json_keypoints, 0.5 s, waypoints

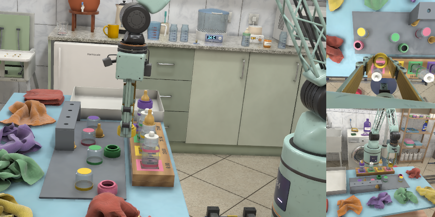R 698 75 168, 1 1 -100, -10 -99 -1, 57. Base. Camera 732 1453 683, -10 -95 -31, -99 8 8
{"arm": {"points": [696.6, 73.9, 288.4, 701.9, 113.5, 168.8, 693.9, 36.6, 168.0]}, "base": [0.0, 0.0, 0.000]}

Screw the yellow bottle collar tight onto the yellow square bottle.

{"arm": {"points": [633.8, -8.1, 365.6, 618.9, 22.6, 245.7, 648.8, -38.2, 245.5]}}
